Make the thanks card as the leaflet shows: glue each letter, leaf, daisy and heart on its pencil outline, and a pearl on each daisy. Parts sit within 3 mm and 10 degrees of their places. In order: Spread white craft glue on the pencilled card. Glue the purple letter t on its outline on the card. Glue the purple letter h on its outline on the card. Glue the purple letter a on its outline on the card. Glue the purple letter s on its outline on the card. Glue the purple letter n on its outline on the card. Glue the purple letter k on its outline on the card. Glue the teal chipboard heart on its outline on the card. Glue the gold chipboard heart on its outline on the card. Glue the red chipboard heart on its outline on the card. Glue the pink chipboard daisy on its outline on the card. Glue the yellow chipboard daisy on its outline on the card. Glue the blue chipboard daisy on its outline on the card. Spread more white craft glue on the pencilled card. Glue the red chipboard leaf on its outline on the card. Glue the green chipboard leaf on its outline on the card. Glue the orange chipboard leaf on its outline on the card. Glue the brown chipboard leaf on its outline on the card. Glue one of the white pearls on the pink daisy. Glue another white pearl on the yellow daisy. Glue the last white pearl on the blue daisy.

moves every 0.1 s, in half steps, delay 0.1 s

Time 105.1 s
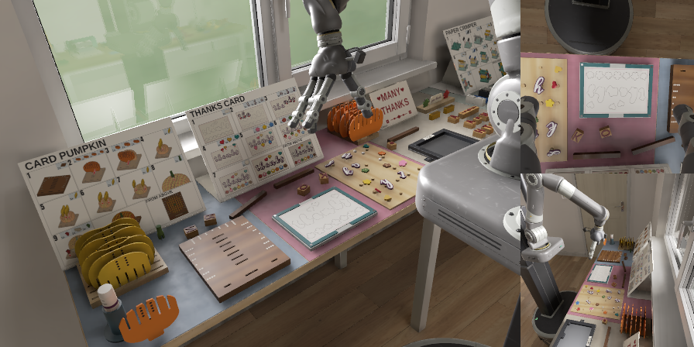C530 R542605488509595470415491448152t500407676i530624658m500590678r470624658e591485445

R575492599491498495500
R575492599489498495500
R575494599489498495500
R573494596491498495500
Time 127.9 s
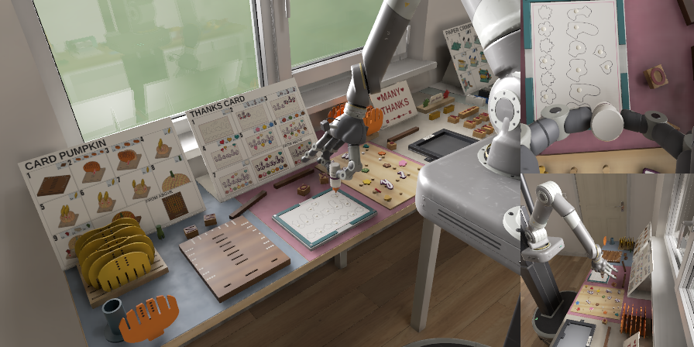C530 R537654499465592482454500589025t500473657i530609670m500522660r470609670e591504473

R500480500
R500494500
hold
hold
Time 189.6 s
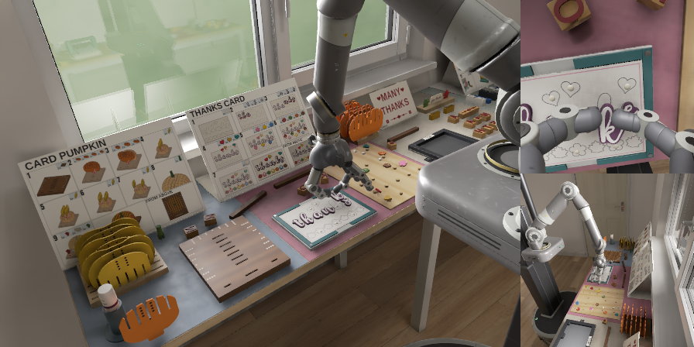C530 R535667491504600502592495538009t500482658i530604671m500514660r470605671e544510445

R500506500
hold
hold
R502506502502500502500i500501500m500496498r500501499
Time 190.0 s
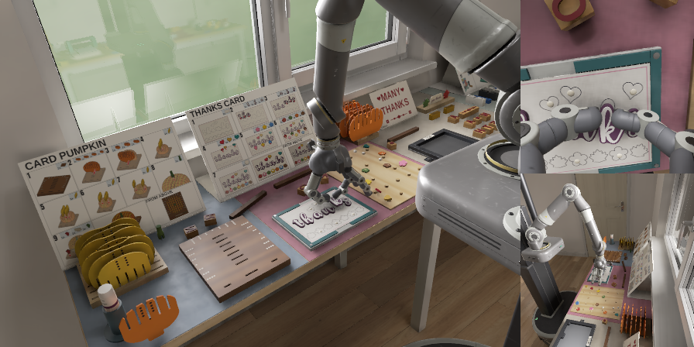C530 R534670491503600502592496538009t500482658i530604671m500514660r470605671e544512447

R504512501504500503500t500502498i500503499r500502499
R504512501504500503500i500504498m500497499r500504498
R502510502t500502499i500505497r500505497
R500508498i500505497r500504497
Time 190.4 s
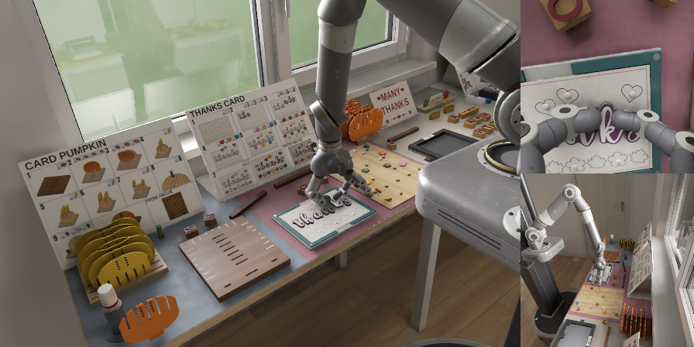C530 R535672491502600504592497538009t500482658i530607670m500514660r470607670e545512449

Ri500505497r500504497
Ri500504497r500504497
Ri500503498m500498499r500504497
Rt500501499r500502499
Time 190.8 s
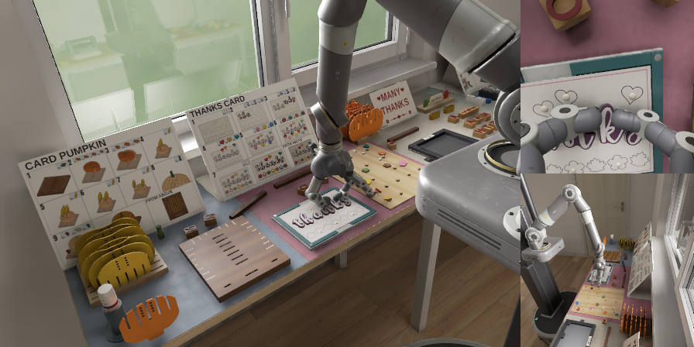C530 R535672491501600505592497538009t500482658i530613667m500515660r470612667e545513449

Rt500501500i500500501m500499500r500499501
Rt500499500i500498502m500501500
R500500500t500498500m500502500r500497502
Rt500497500i500498501m500503500
Rt500498500i500500499m500502500
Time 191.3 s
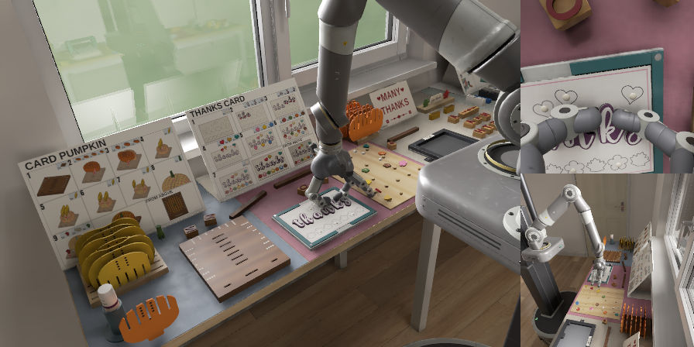C530 R535672491501600505592497538010t500482658i530614666m500515660r470613667e545513449

R500498502i500503498
R500482502i500504497
R500460502500498500500t500497500i500508494m500505500r500503498
R502436504500492500500t500496500i500508494r500508494
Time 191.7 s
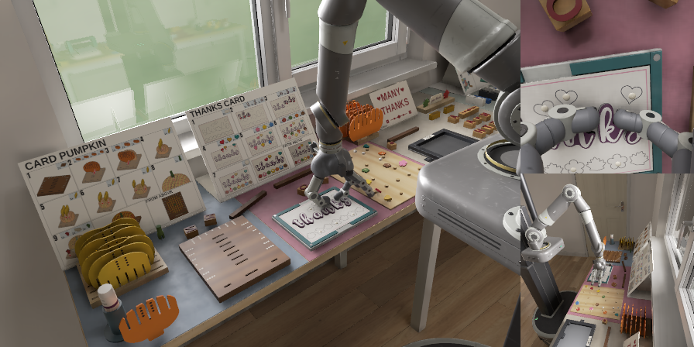C530 R535671491502600505592497538014t500480658i530611668m500517660r470611667e545512449

R508418515500482500500r500510492
R521418540498456500500r500510492
R532430562498428498500i500505496
R538456578498414498500i500505496r500504497
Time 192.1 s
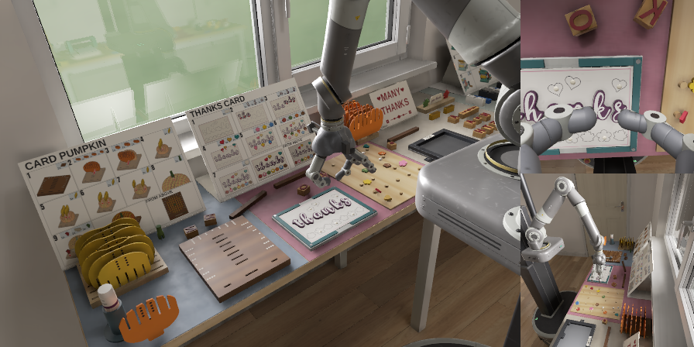C530 R536657494500600505587497549021t500477658i530617664m500521660r470619662e553501444

R538480580498412498500i500505495r500502498
R540496580498410498500i500505496
R540500580500410500500i500504496
R540500580500410500500i500503497
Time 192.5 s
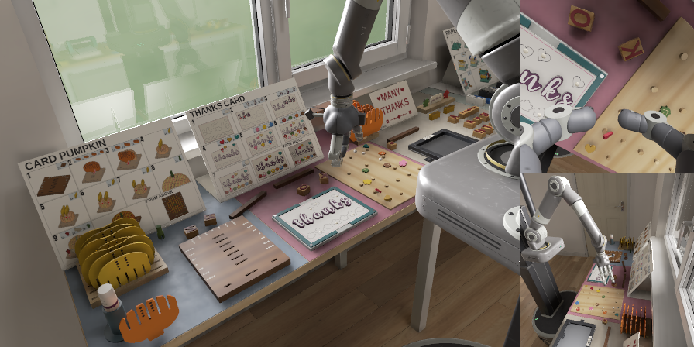C530 R545649512499600503531497595022t500476658i530620661m500522660r470624658e567500456

R540500578500410500500i500505496
R538500578500410500500
R538500578500412500500
R538500580502412500500
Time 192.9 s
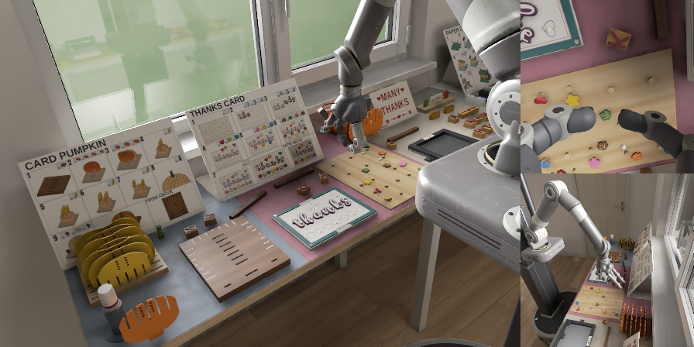C530 R553649528497600502471497596022t500476658i530621660m500522660r470624657e581504469

R540500580502410500500
R540500578502410500500
R538500578502410500500
R536500576502412500500
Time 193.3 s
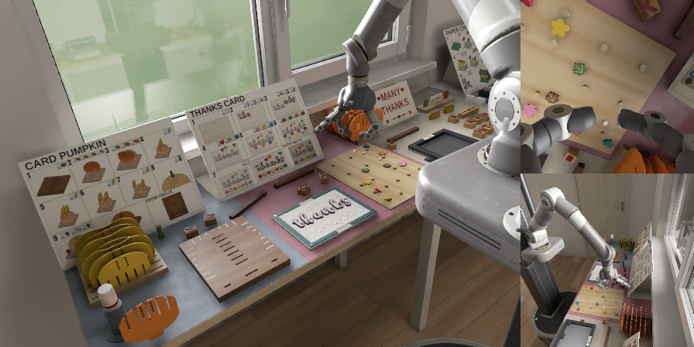C530 R563649547497600500412497547022t500476658i530624658m500522660r470624657e593512480

R538500576502414500500
R538506574502416500500
R535512572502418500500e541564539
R530536563502428500500
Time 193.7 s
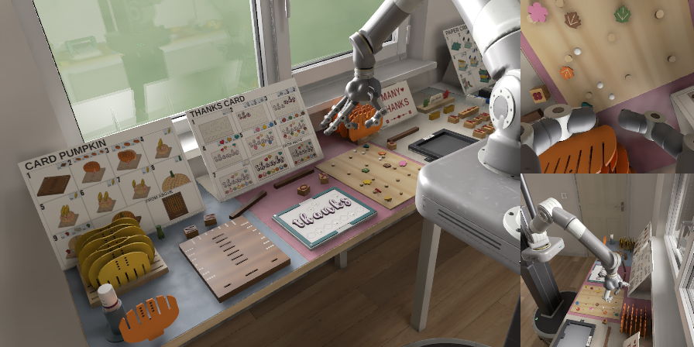C530 R571649564498600499402497482022t500476658i530624658m500522660r470624657e603524489

R527562553502440500500
R514572532502460500500
R504562516502482500500
R501536504
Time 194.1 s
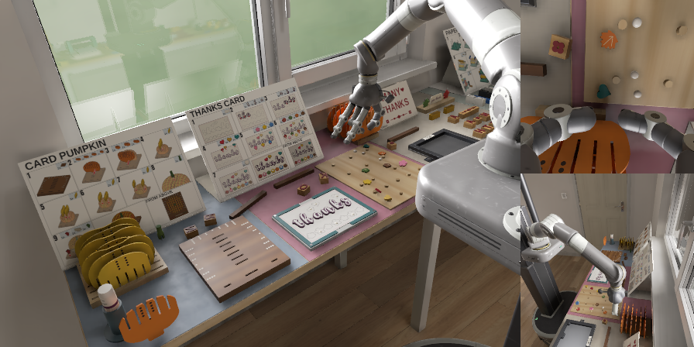C530 R577660575498600498420497440022t500476658i530624658m500522660r470624657e608540497

hold
hold
R500500498
hold
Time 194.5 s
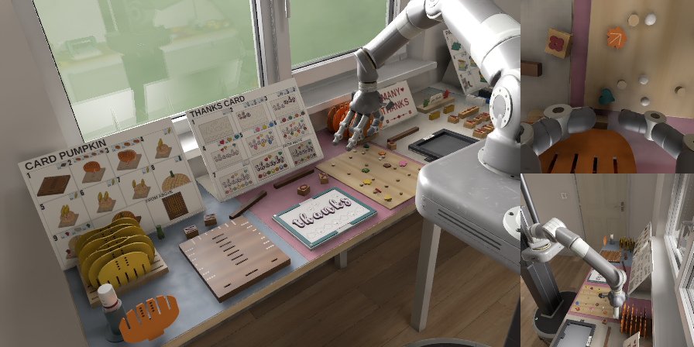C530 R577665576499600499421498439022t500476658i530624658m500522660r470624657e607544498

R500504498505500507500
R502506498514500514500
R503518496518500518500
R501532496519500520500
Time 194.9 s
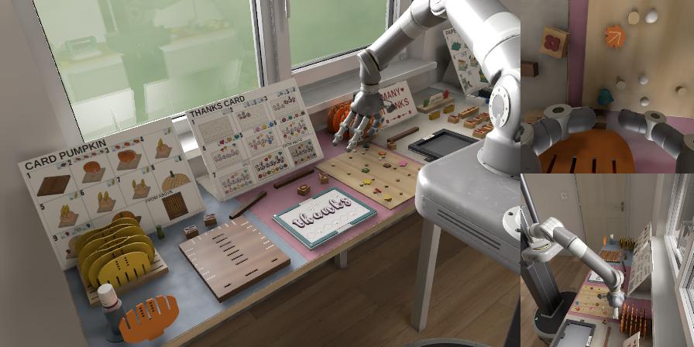C530 R577666576494600503421497439022t500476658i530624658m500522660r470624657e611541497

R499538496514500514500
R500532498
R498518498
hold
